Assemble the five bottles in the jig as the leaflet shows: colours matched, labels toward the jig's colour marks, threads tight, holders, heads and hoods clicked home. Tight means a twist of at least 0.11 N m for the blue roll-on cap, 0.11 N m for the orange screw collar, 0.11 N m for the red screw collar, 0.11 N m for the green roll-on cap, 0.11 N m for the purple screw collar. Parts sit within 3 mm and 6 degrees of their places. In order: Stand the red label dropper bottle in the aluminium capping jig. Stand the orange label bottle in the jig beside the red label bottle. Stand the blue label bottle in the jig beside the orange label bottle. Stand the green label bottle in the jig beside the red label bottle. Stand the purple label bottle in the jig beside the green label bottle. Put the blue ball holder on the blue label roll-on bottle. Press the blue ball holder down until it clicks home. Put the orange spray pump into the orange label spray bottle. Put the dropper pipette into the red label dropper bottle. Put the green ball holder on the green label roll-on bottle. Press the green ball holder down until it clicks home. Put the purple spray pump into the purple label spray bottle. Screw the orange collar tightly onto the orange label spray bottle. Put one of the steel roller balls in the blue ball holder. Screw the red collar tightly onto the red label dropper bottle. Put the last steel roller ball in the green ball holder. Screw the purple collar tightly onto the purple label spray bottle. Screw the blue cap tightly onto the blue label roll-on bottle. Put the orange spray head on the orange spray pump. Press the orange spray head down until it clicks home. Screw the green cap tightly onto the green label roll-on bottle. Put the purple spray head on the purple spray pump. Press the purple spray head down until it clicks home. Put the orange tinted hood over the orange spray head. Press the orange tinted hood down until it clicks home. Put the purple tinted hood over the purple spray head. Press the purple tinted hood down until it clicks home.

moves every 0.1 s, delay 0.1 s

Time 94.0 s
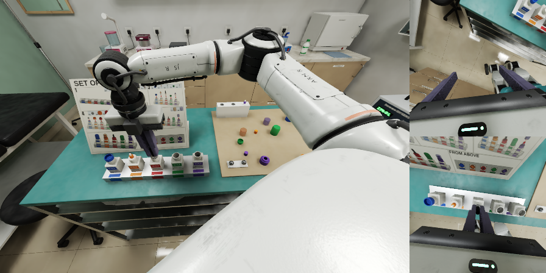C546 R456595322500600500600500506012e530525337 L400561239500600500581500559128e382521171 E464546

hold
R500500500500500500513
hold
hold
hold
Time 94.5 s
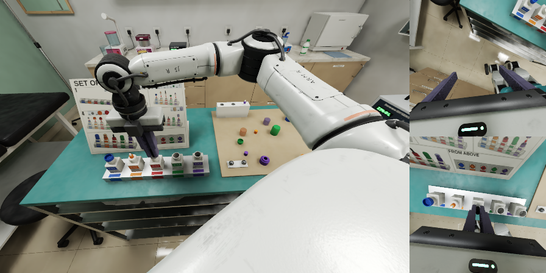C546 R456595322500600500600500506025e530525337 L400561239500600500581500559128e382521171 E464546

hold
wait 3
R501492500
R502483501500500501516
R505470503e508483499
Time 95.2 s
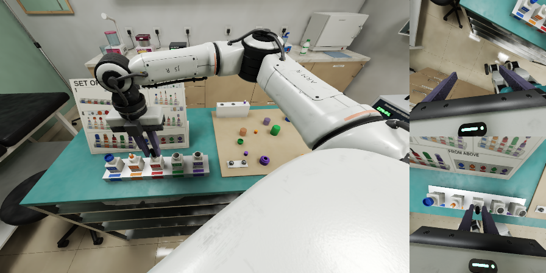C546 R457592322500600500600500506025e531523337 L400561239500600500581500559128e382521171 E464546

R511462507
R523469515
R535484522
R541498525
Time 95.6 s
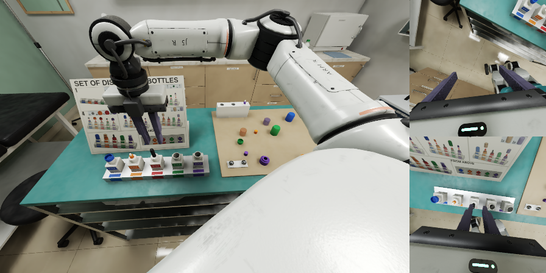C546 R467579329499600500600501506041e542518338 L400561239500600500581500559128e382521171 E464546

R543508525
R543513524
R544514523
R545515522e542509496
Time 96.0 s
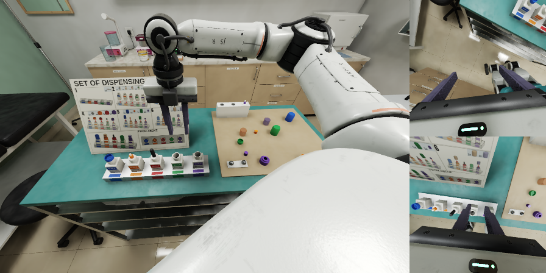C546 R483583338499600500600501506041e561523340 L400561239500600500581500559128e382521171 E464546

R545514521e541508493
R545513520e540511491
R545515519499500499500e539512489
R545517518e536511487
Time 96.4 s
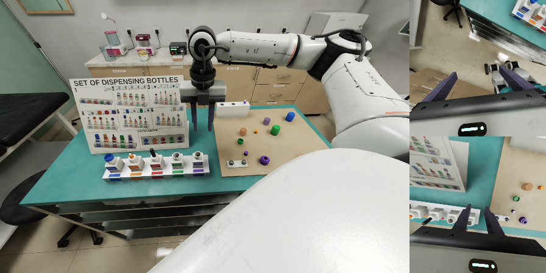C546 R503589347499600500600501506041e580527336 L400561239500600500581500559128e382521171 E464546

R545519516e537511484
R545521513
R545522510
R544522507
